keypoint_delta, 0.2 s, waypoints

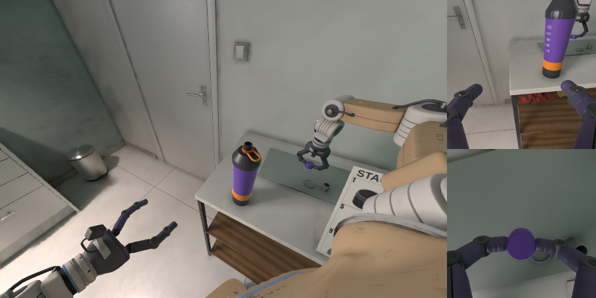R 403 503 494, 12 98 13, 72 1 -70, 27, tips 0 -22 130, 0 21 130. L -184 397 204, 53 24 81, 84 0 -55, 103, tips 0 60 146, 0 -60 147. Base. Head -33 39. Camera 573, 0 63 78, 100 0 0

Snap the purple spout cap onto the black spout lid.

R474476510501499494483501517t500514493i500478489 L500500500504500498496500503t500500500i500500500 B500500500
